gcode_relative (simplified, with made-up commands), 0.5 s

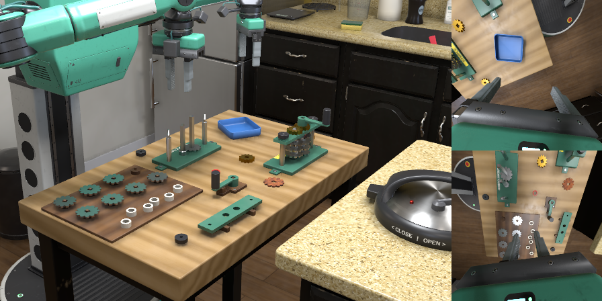R 565 -137 255, 0 0 -100, 97 26 1, 31. L 436 329 203, 1 -1 -100, -82 58 -2, 110. Base. Camera 1487 -1198 699, -55 74 -40, 80 60 1

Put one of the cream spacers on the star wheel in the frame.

T1 G91 G1 X22.5 Y-34.9 Z-109.6
T2 G91 G1 X0.1 Y-0.4 Z0.1
